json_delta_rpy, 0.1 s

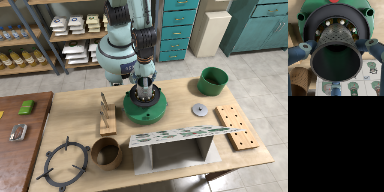R 349 -52 210, 0 0 -100, 83 56 0, 71, tips 0 -43 146, 39 22 147, -37 21 146. Base. Camera 778 -304 766, -52 30 -80, 51 86 -1

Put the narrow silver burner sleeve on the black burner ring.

{"arm": {"position": {"x": 0.2, "y": 0.0, "z": 2.0}, "grip": 0.53, "thumb": {"thumb_x": 0.0, "thumb_y": -2.5, "thumb_z": 0.0}, "index": {"index_x": 1.4, "index_y": 2.1, "index_z": 0.0}, "middle": {"middle_x": -2.1, "middle_y": 1.1, "middle_z": 0.0}}}
